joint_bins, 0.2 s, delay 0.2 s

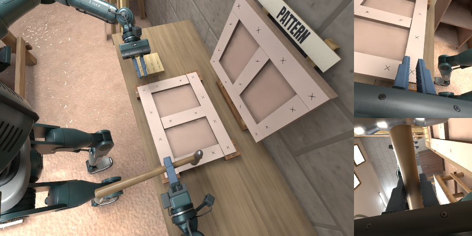R joints 34 60 -45 88 -24 69 -7, 447 -204 137, 3 100 -4, -2 -4 -100, 23. L joints 78 61 -92 95 -40 54 -81, 466 164 107, 0 -83 -55, -100 0 0, 13. Torso joints 350. Base. Camera 417 -295 646, 19 39 -90, 94 -34 5

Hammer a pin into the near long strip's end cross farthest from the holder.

129 126 128 125 128 130 127 1 128 134 127 104 140 152 107 30 127 128 128 128
